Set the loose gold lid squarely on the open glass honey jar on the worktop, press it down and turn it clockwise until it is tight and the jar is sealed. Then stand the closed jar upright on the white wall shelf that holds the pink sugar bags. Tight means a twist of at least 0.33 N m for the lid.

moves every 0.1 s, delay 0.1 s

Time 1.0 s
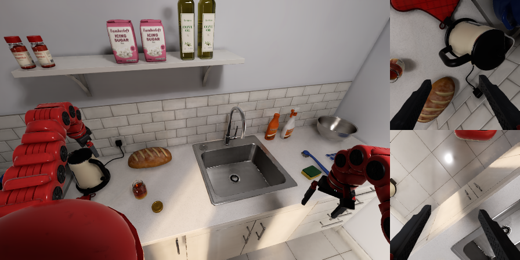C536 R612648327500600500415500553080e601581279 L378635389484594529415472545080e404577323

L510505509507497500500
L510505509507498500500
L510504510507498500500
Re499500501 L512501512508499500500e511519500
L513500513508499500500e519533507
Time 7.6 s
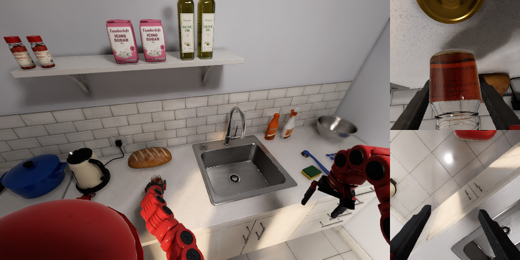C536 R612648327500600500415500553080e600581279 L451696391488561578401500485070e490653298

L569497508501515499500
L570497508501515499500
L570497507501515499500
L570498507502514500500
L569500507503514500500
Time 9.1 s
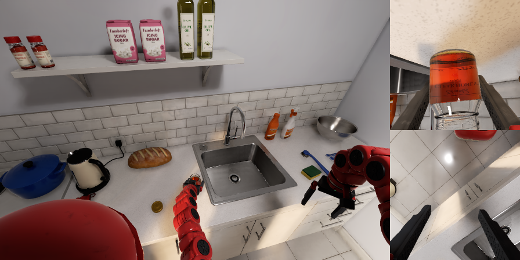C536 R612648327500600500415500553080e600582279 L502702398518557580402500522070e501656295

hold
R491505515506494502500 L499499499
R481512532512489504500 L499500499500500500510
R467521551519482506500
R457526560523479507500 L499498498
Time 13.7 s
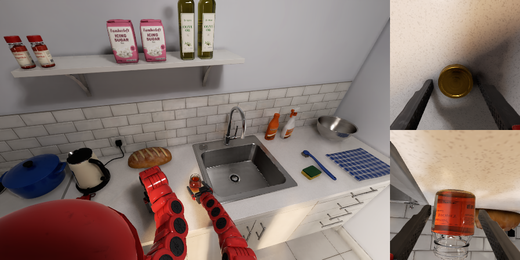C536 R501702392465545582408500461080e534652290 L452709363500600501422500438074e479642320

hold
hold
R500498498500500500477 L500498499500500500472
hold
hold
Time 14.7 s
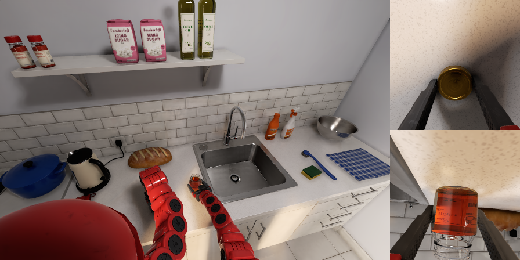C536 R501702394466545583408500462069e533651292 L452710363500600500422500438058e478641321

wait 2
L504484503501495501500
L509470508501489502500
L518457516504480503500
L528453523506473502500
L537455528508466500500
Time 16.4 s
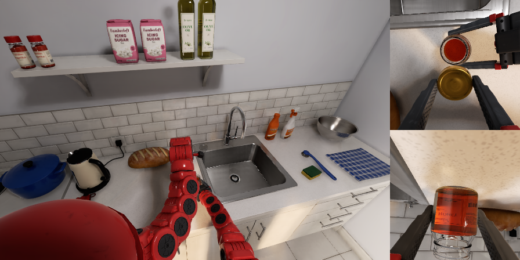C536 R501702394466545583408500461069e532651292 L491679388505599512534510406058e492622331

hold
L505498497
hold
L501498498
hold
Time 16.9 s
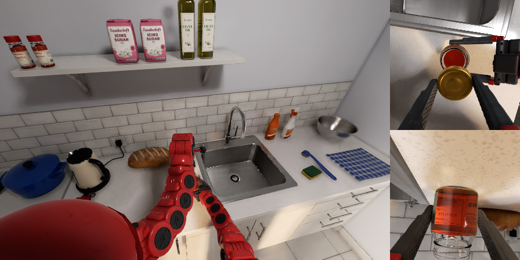C536 R501701394466545583408500462069e532651292 L495678388507599508546503411058e489620334

hold
hold
L500498498
L500497497
hold
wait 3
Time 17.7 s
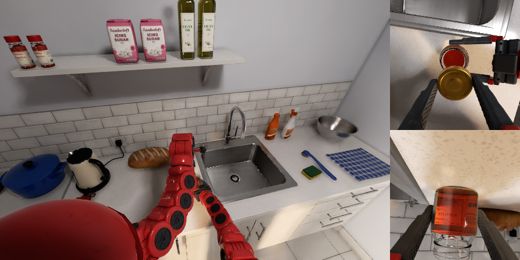C536 R500701394466545583408500462069e532651292 L495678388507599508546503411058e489619334

L507509503499500499500
L513518507498500498500
L516522509
L514520507498500498500e484501514
L512513504e487497510
L509508502e489495508
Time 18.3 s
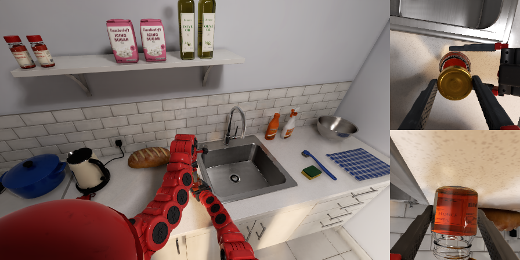C536 R501701394466545582408500461069e532651292 L498683390508600505546501411058e486620338

L508503501e493495506
L507502501
L506501500500500501500
L504502499499500503500e497491510
L503502498498501505500e497487513
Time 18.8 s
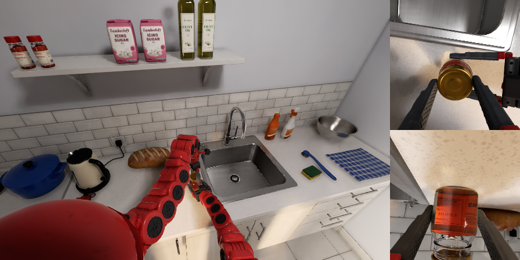C536 R501702394466545582408500462069e532651292 L501686392509599505546500411058e483619340

L501502498497500506500
L499501498497500505500
L498501497497499505500
hold
hold
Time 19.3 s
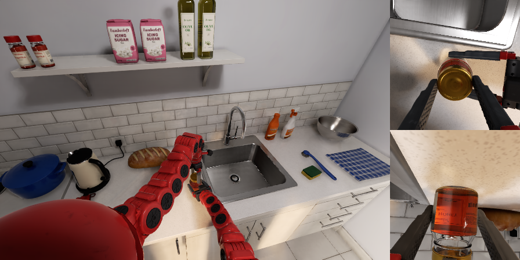C536 R501701394466545583408500462069e532651292 L502688392502600501546500411058e483615344

hold
L499498497500500501500
hold
hold
L500498498
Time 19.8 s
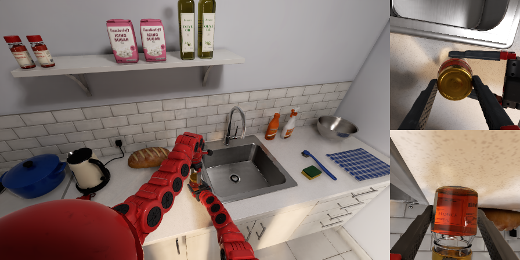C536 R500701394466545582408500461069e532651292 L501688392501600501546500411058e483615345

L500499498500501501500
L500500498500504501500
L500502498500510501500
L500503498500525501500
L500504498500540501500
L500504498500555501500
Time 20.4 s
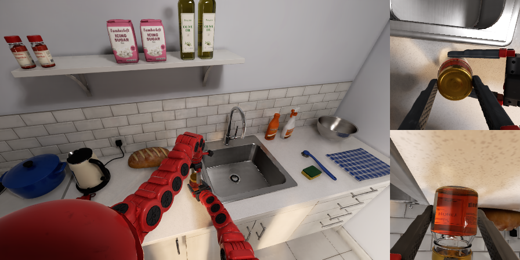C536 R501702394466545582408500462069e533651292 L501688392500600501539500408058e483614345

L499503499500564501500
L499502499500570501500
L499502499500572500500
L499502499500573500500
L500501499500573500500
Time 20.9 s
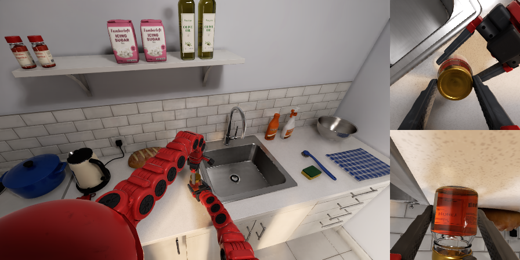C536 R501702395466545583408500462069e533651293 L502688392500600500461500408058e480605349

L500501499500573500500
L500502499501573501500
L500502499501573501500
L500501500501573501500
L500501500501574501500
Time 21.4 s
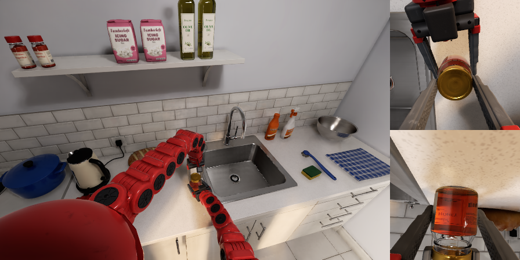C536 R501702395466545583408500462069e532651292 L501688392500600500403500478058e479602350

L500501500501574501500
L500501499501574501500
L500502499501573501500
L500501499501573501500
L500502499501573500500
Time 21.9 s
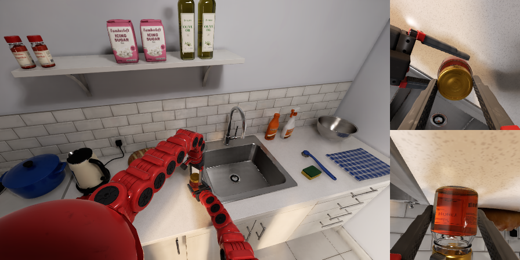C536 R501701394466545583408500462069e532651292 L501688392500600500425500567058e480601350

L500502499501574500500
L501501499501574500500
L501501499501574500500
L501502499501572500500
L501502499501567500500
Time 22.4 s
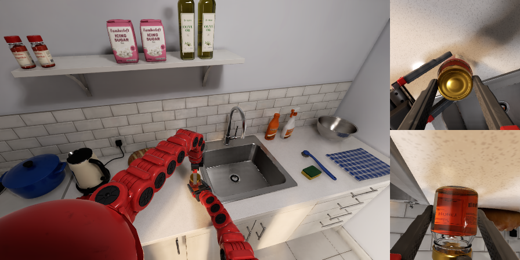C536 R501702394466545583408500462069e532651292 L501688392500600499511501599058e480601351

L501502498501559500500
L501502498501549500500
L501502498501539500500
L501502498501529500500
L500502498501521500500
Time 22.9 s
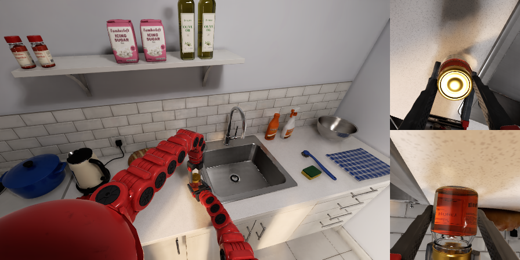C536 R501702395466545583407500462069e532651292 L501688392500600500575500566058e480601351

hold
hold
hold
hold
L500501498500503500500
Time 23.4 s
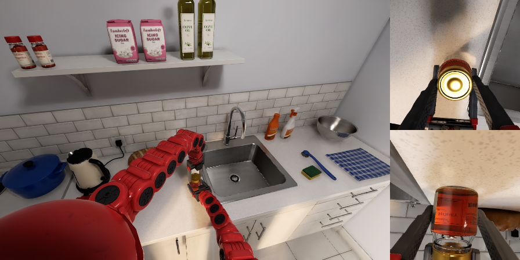C536 R501702395467545583407500463069e532651292 L501688392500600500585500553058e480601351

hold
hold
hold
R500498498500500500500 L500499499500500500500
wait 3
R501498497500500500511 L500499498500500500523
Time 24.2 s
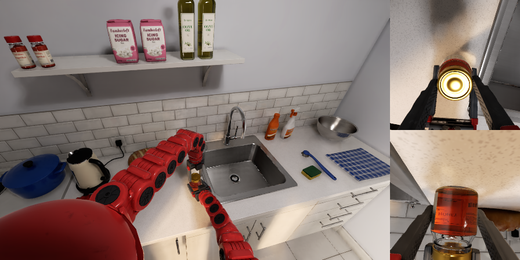C536 R500701395467545583407500463069e532651292 L501688392500600500585500552058e480601351

hold
hold
hold
hold
hold
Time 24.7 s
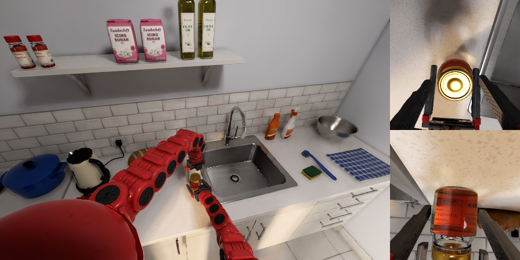C536 R501702394467545583407500463080e532651292 L501689392500600500585500552080e480601350

R500497496 L501498498501500500500
R501494491501498500500e503507491 L500499499503500502500
R504490485 L500500500506500504500
R509487479500499500500 L499501500508499506500
R512486476 L499501500510498507500
R522483472499504499500 L499500501514497509500
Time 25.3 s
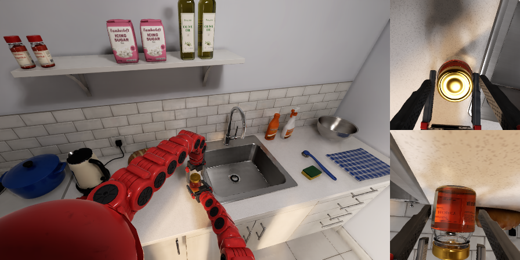C536 R501700392466545583408500461080e533654288 L501689392497600504585501552080e481599349

R534480469499507499500e492511461 L498503500517496512500
R549480466498511498500 L497503503522496514500e547484479
R564478470497515499500 L495504503525496516500e562487476
R573479475497516499500 L495503504527497516500e567494473
R579485478496517499500 L494502505529498517500e563509471
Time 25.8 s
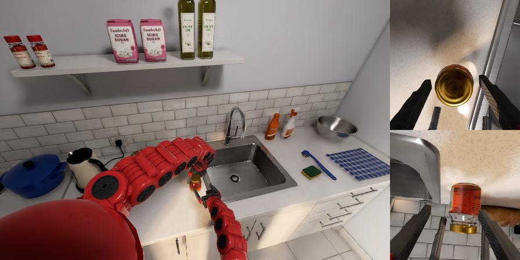C536 R514693381474547584405501470080e530659273 L500691394481595525582501557080e493594343

R582488481496516499500 L496504503530499518500e555524469
R586488483496515499500 L498505503531501519500e541540471
R588486484497514500500 L500507502531503520500e525554474
R584487485497513500500 L503506504532504520500e512565478
R579488486498511500500 L505506505533505519500e506576482
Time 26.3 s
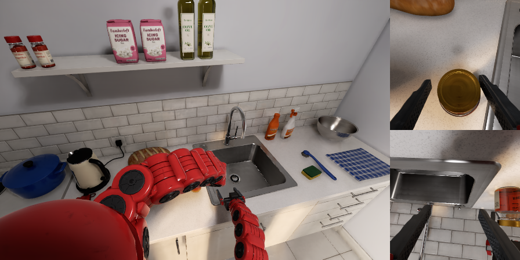C536 R544688374492552585401501490080e536659268 L497694395460573556581500558080e512602332

R567490488498508500500 L505506505533505519500e504582483
R555492490499506501500e525497502 L504506504532504519500e503589481
R537494493e523498502 L502506501529503518500
Re515499501 L500504498525502516500
R509496498500501500500 L496502497519501513500
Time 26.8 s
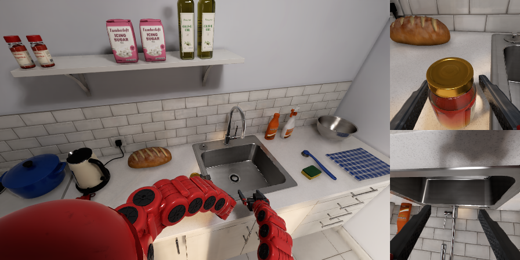C536 R569685370501554584400500501080e547658268 L499697398451535580585498553080e514629326

L496500497513501509477
L496499497508501506500
hold
hold
L498498499
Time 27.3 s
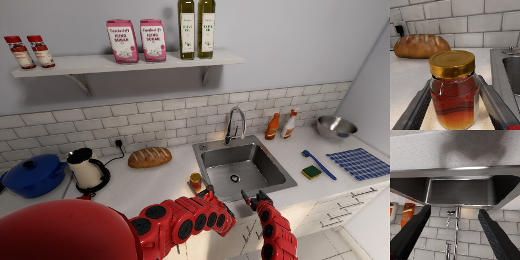C536 R571684370501554584400500501080e549659268 L498698397449515585586499551067e514646320

hold
hold
hold
hold
R499498498 L498499500
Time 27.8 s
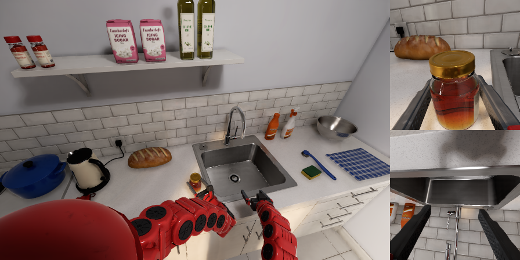C536 R571684370501554584400500501080e549659268 L498698397449514585586499551067e514646320

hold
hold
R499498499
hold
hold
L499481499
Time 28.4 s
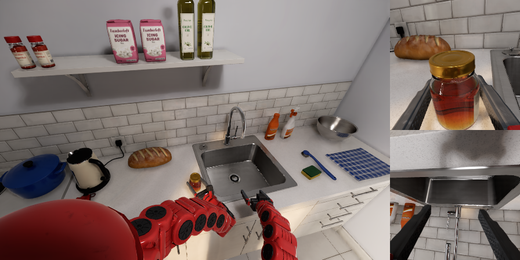C536 R571684370501554584400500501080e549659268 L498698398449514585586499551067e514646321

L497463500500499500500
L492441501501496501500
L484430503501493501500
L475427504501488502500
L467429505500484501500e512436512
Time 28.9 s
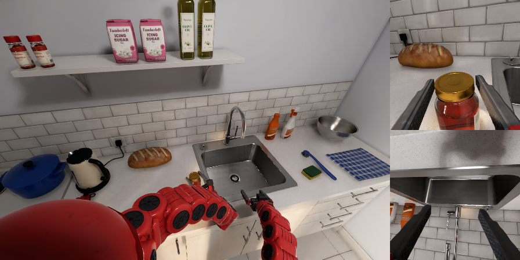C536 R571684369501554584400500501080e549658267 L496686398447514584585499553069e515632323

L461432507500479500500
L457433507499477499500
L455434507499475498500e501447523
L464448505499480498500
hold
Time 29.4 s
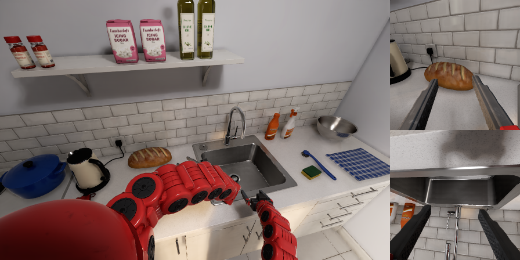C536 R571684369501554584400500501080e549659267 L482660401429515569569500572057e518608329

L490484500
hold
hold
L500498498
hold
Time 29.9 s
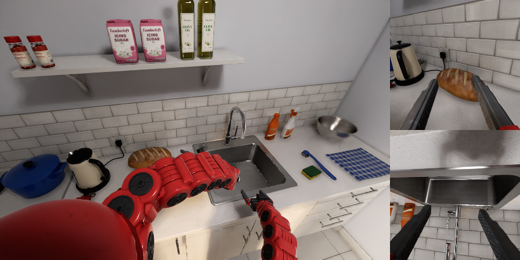C536 R571684369501554584400500501080e549659267 L477652402422516560561499579057e517602332

L502500497500501500523
L512505491502503502500
L526513483503507503500e514520485
L540521475504511505500e522529476
L550526470505515506500e525535469
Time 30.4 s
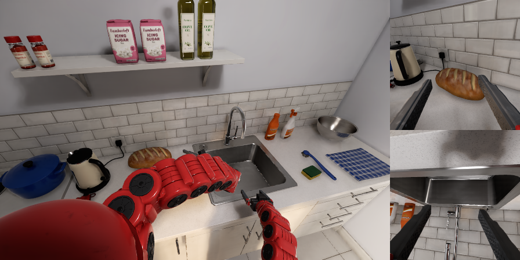C536 R571684369501554584400500501080e549659267 L479654400423515562563499578080e519604330

L554531467504517505500e528536466
L553537465503519504500e524540465
L548541466501519502500
L541548466499519501500
L531554470497517499500
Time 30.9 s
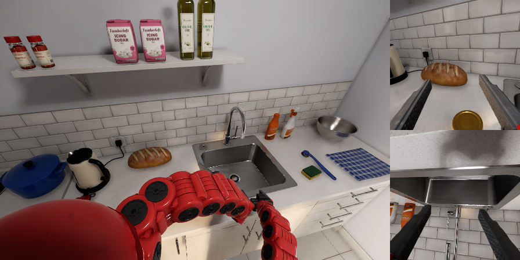C536 R571684369501554584400500501080e549658268 L498666389438507578578500562080e528617317

L520558474496515498500
L510555481495513496500e487538491
L504548487495510496500e484531496
L500532494
L499517496498504498500
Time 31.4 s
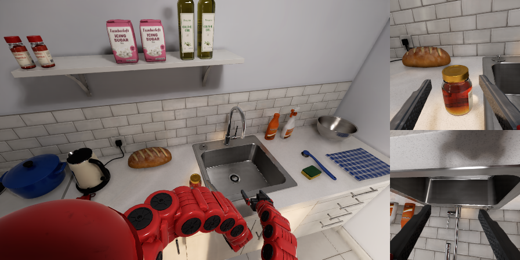C536 R571684369501554584400500501080e549658268 L506687380454511588589501546080e526631311

L499506498
hold
hold
hold
hold
hold
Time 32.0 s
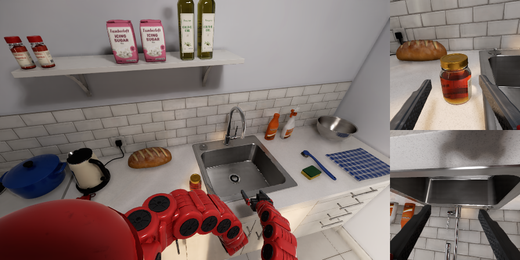C536 R571684369501554584400500501080e549659268 L506692380458514589590500543080e524635310

L501498499
L501498500
hold
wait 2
Re501500501 L495508509e490512509
L489516520e478522516
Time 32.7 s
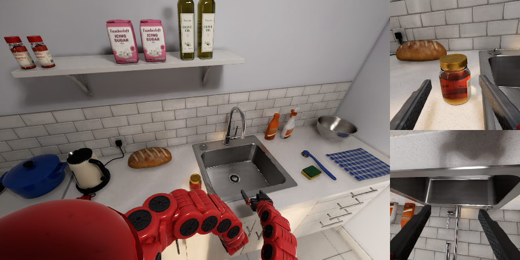C536 R571684369501554584400500501080e549659268 L507692380458514589590500543080e524634311

L481519534e471527525
L478516541e471523527
L478510540
L482505533
L488503522
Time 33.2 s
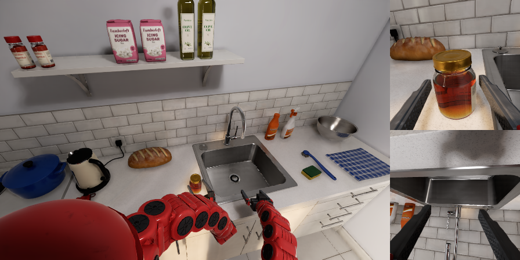C536 R571684369501554584400500501080e549659267 L500698393457513589590500544080e516642318

L493502513
hold
hold
hold
L499498500500500500477
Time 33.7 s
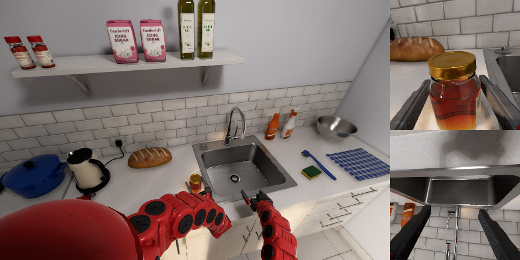C536 R571684369501554584400500501080e549659268 L498699397458514589590500543080e513644322

hold
hold
hold
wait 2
L500481499500499500500e500485503
L498463500500498500500e501466505
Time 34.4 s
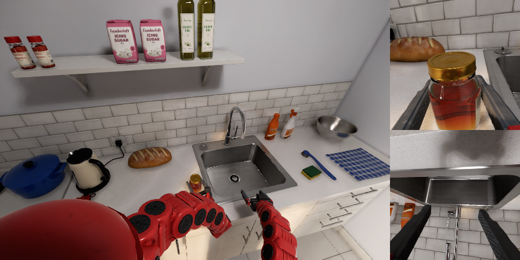C536 R571684369501554584400500501080e549659268 L498699398458514589590500543068e513643322

L493441502501495501500
L485429505502490501500
L475427506501484501500
L467428508501479501500e514441511
L461430510500476499500e515442517
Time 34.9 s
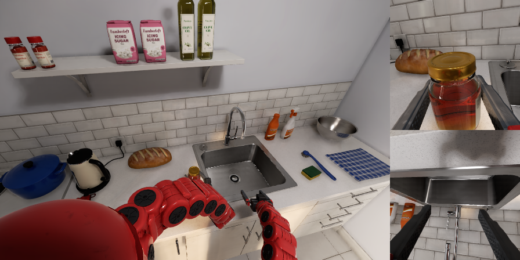C536 R571685369501554584400500501080e549659267 L495682398451514586587501550068e515626323

L458433509499474498500
L457434509499474497500
L457435508499474497500e498450527
L456435508499475498500e488455528
L455435508499477498500e480459528
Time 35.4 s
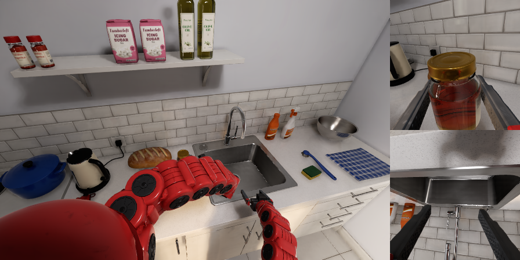C536 R571684369501554584400500501080e549658267 L479657402426516566567500575068e518604330

L453436508499479499500e474464527
L453436509499481499500e471466526
L453436508499483499500e470467524
L453437508499485499500e465471521
L453436508500487499500e460475517
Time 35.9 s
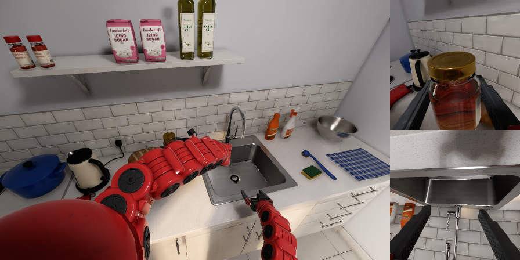C536 R571684369501554584400500501080e549658267 L462633406411519542543501590068e510589340

L452436506500489499500e456480514
L452437505500491499500e455483511
L452437503500493499500e456483508
L452437502500494499500e457485507
L452436501e457490505
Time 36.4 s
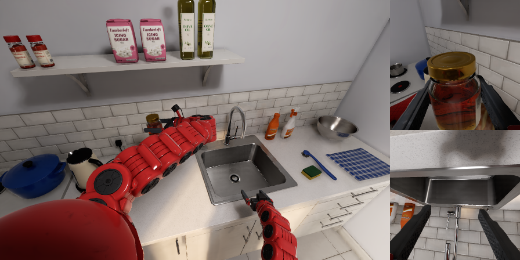C536 R571684369501554584400500501080e549658267 L444610409407522528529501596068e494579344

L453436498e459495503
Re502500501 L453435495e462498501
Re502500502 L454434489501499501500e467499499
Re502500502 L456434482501498502500e472500498
L460434474e479498497
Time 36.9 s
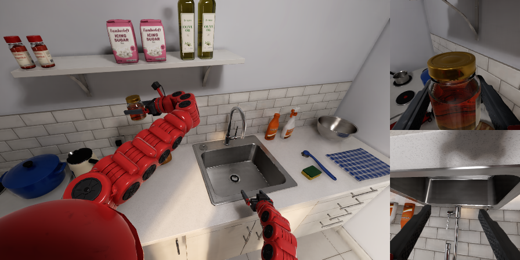C536 R571684369501554584400500501080e549659267 L427587410406524525526501597068e478577345

L465435467501497503500e486498497
L469436461501497503500e491498496
L473435460e498494499
L482432469501501504500e503488502
L491428482502505505500e508481507
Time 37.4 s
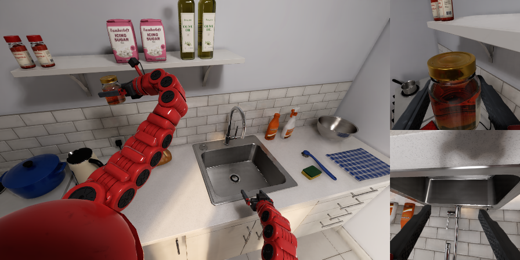C536 R571684369501554584400500501080e549658267 L413563399405522523524500597068e472575343

Re501499501 L495424499502510506500e505472510
L495424512503513506500
L486429524503515506500
L476437532503517505500
L464453541502518503500
